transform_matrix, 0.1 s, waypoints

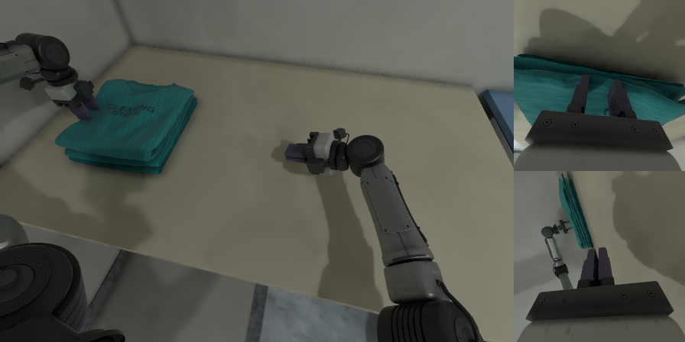R 530 286 60, -37 85 -38, 15 -34 -93, 4. L 191 790 65, 0 -1 -100, 76 66 0, 33. Base. Head 49 54. Camera 208 55 518, 38 44 -81, 75 -66 0
right matrix: 0.918 0.151 -0.368 0.530 0.398 -0.344 0.851 0.286 0.002 -0.927 -0.376 0.060; gripper: 0.004
left matrix: -0.655 0.755 0.003 0.191 0.755 0.655 -0.009 0.790 -0.008 -0.004 -1.000 0.065; gripper: 0.033
base: 0.000 0.000 0.000
head: 0.852 0.950

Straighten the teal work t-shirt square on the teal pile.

right matrix: 0.919 0.150 -0.366 0.530 0.395 -0.346 0.851 0.286 0.001 -0.926 -0.377 0.061; gripper: 0.007
left matrix: -0.648 0.761 0.003 0.205 0.761 0.648 -0.008 0.800 -0.008 -0.003 -1.000 0.094
head: 0.844 0.953
